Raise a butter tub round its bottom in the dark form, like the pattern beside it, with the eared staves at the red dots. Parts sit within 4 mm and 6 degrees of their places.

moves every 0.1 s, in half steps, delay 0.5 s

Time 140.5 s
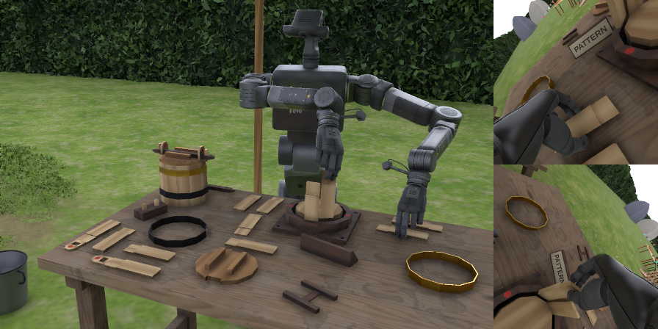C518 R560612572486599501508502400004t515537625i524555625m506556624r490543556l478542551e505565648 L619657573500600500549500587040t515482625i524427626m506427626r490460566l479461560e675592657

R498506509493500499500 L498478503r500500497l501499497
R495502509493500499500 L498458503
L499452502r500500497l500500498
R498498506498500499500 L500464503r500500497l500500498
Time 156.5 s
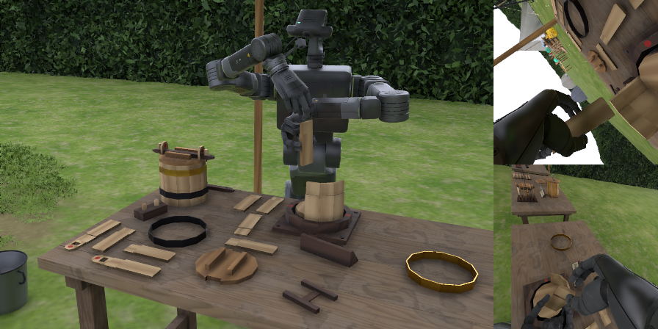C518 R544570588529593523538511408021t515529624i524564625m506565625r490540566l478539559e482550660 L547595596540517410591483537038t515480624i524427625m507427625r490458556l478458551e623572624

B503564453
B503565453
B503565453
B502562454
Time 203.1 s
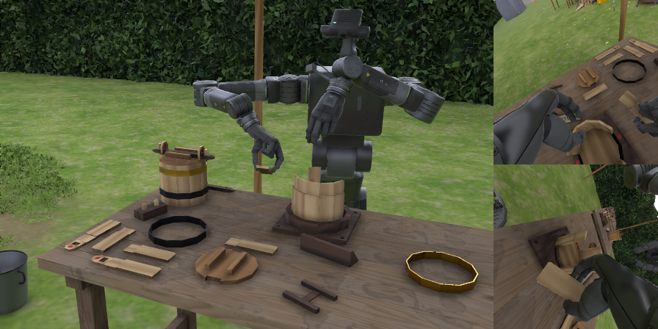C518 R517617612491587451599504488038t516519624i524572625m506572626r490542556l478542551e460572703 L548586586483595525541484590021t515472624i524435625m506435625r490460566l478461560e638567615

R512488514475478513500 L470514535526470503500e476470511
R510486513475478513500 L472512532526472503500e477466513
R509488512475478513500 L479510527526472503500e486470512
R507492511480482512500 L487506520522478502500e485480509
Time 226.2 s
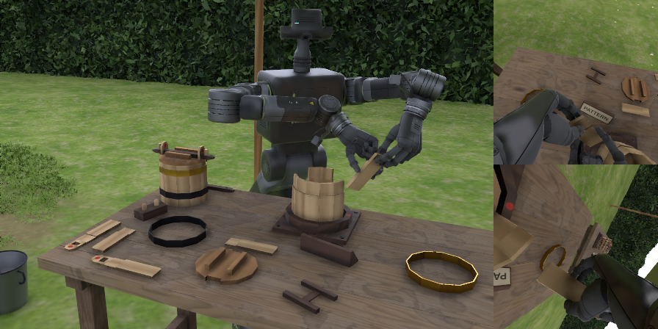C518 R582603556501548413593532519038t514519624i524573625m506573625r490543556l478541551e484562580 L589591546446577534495456590004t515462625i524443625m507444625r490460564l479461558e635555627

Rt500495500i500505500m500506500r500499501l500499501 Lr500499497l500499498
Ri500506500m500506500r500499502l500499504
Rt501497500r500498506l500499503
Rr500499504l501499506 Lm500505498r499499499l500499498
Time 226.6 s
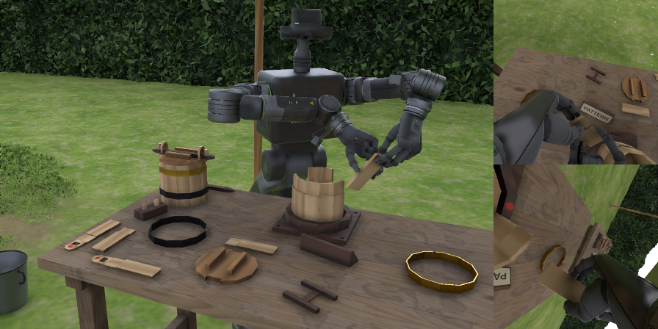C518 R582603556501548413593532519042t514517624i524574625m506574626r490543556l478541551e484562580 L589591546446577534495456590003t515462625i524443625m506444626r490460561l479460555e635555627

Ri499501500
Rr500498503l501499504 L500498503
R501496506r500498503 Lr500498499
R501486524r500499503 L498500506497504498500
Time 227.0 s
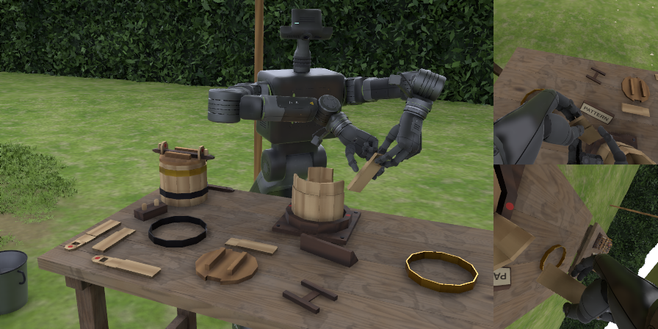C518 R582603556501548413593532519051t514513624i524579625m506580626r490542557l478541552e484562580 L589591546446577534495456590003t515462625i524443625m506444625r491459558l479459553e635555627

R496478540502498501500 L497502510494510495500
R476484537512492507500r500501501 L498504519487518490500
R451498523524486514500r500501501 L499504527483524489500
R431506510532482515500r500501501 L499504537480528490500
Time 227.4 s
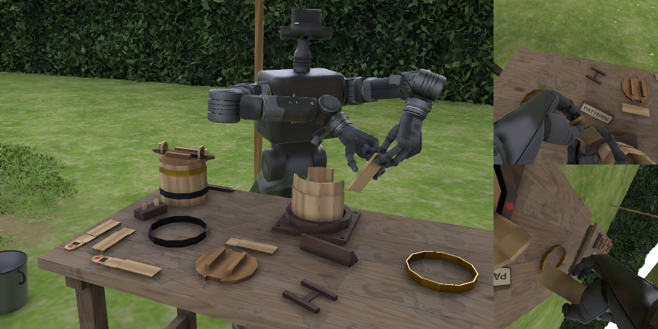C518 R582603556501548413593532519054t515512624i523581625m506581626r490539563l479539559e484562580 L589591546446577534495456590003t515462625i524443625m506444625r490458557l478458551e635555627

R418512504532480515500 L497504546480528490500
R406518497532480515500 L498502557480528490500e555490533
R398522494534480514500e447504522 L500502568479528491500e558490540
R395528491533480513500e422518541 L498502577479528491500e561494545
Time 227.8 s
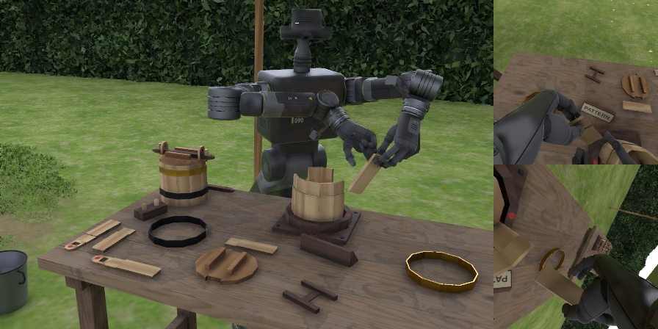C518 R581601561502551414592533522054t515512624i523581625m506581626r490539565l479539559e483560581 L589592547451580534500460592003t515462625i524443625m506444625r490457556l478458551e637554628

R393532487531480512500e429524541 L496502583479530494500e555500546
R391538483530480513500 L492502588480530497500e554502548
R396542480530480513500 L491510592481530498500e551506548
R400546478531480512500 L488510593484530498500
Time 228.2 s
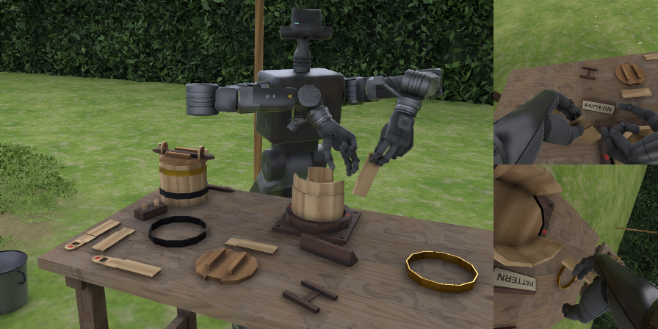C518 R561605562507571430582536545054t515512624i523581625m506581626r490540566l479539559e461559589 L588594558466589530518475595003t515462625i524443625m506444625r490457556l478458551e650553636

R403548475533478513500 L486508593483532499500
R407556476532478515500 L482516590484532500500
R414560473532478515500 L479520585486534502500
R425562476533480513500 L476522575488534503500
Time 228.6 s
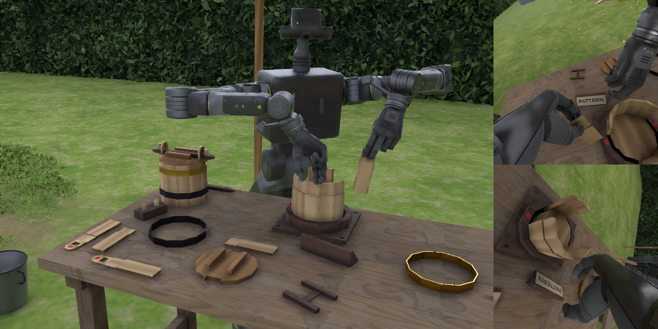C518 R539613560509586449571530563054t515512624i523581625m506581626r490540566l479539559e449565596 L587596575476595522537488592003t515462625i524443625m506444625r490457556l478458551e662553646

R433564478534480512500e539518470 L474524569490536503500e514520518
R445564482530480511500 L477528555490536503500
R457556487525482510500 L478528544493532502500
R477536494517490508500 L486518527498520503500
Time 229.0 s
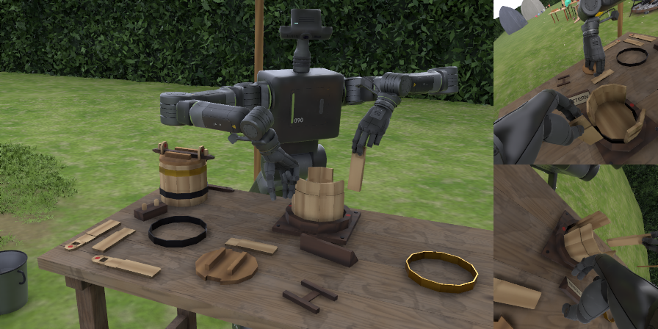C518 R521623555507595469560521577054t515512624i523581625m506581626r490540566l479539559e447568597 L584598591480597515554498584003t515462625i524443625m506444625r490457556l478458551e668555653

R493510499 L496504512499508502500
hold
hold
hold
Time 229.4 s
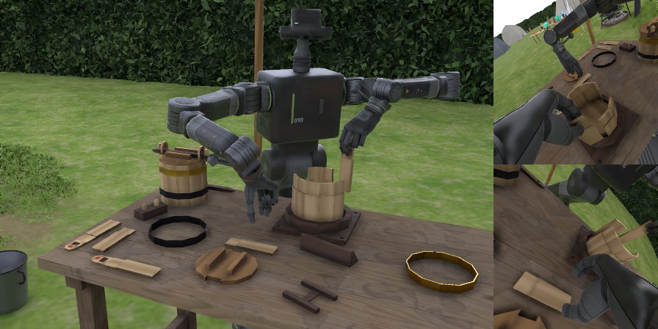C518 R506638551502600495545504589054t515512624i523581625m506581626r490540566l479539559e457574590 L578604605483598512576506565003t515462625i524443625m506444625r490457556l478458551e672562657

R503536502500498500500 L501510498496502502500
R506570505 L501522498495504503500
R505574507 L500524497
R502548501t500503500i500497500m500497500e511516496 L495518496496502502500
